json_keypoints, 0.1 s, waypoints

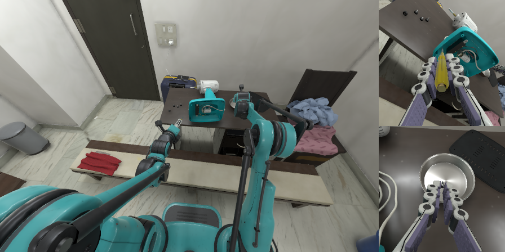R 859 -279 123, 72 -18 -67, -26 -97 -2, 6. L 548 117 187, 90 -12 -41, 29 -55 79, 14. Camera 51 7 766, 64 6 -77, 9 -100 0
{"right": {"points": [772.4, -256.8, 203.0, 862.6, -266.1, 123.4, 855.8, -291.3, 122.9]}, "left": {"points": [439.9, 130.9, 236.2, 553.3, 107.4, 200.5, 543.5, 126.1, 173.5]}}

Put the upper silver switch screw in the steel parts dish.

{"right": {"points": [826.4, -280.6, 169.6, 913.9, -298.6, 88.8, 907.6, -317.7, 88.8]}, "left": {"points": [439.8, 130.6, 236.0, 551.4, 111.8, 194.7, 545.7, 122.9, 179.1]}}
